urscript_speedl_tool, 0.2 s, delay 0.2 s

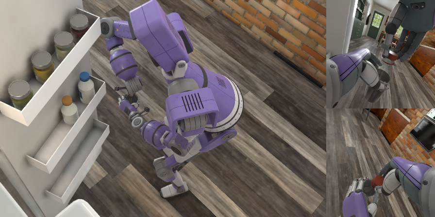R -33 1636 1124, 1 100 0, 2 0 100, 31, tips 15 25 124, 21 72 126, 4 70 125, -12 66 122. L -34 1711 1125, 21 50 84, 93 17 -33, 59, tips 15 -8 124, 20 -81 125, 3 -82 125, -13 -77 121. Camera 2307, 7 85 53, 100 -8 0

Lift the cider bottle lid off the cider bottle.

speedl(in_tool([0.000, 0.000, 0.000, 0.00, 0.00, 0.00]), a=5) # right
rq_move(212) # right
set_thumb([0.000, 0.000, 0.000]) # right
set_index([0.000, 0.000, 0.000]) # right
set_middle([0.000, 0.000, 0.000]) # right
set_ring([0.000, 0.000, 0.000]) # right
speedl(in_tool([0.000, 0.000, 0.000, 0.00, 0.00, 0.00]), a=5) # left
rq_move(140) # left
set_thumb([0.000, 0.000, 0.000]) # left
set_index([0.000, 0.000, 0.000]) # left
set_middle([0.000, 0.000, 0.000]) # left
set_ring([0.000, 0.000, 0.000]) # left
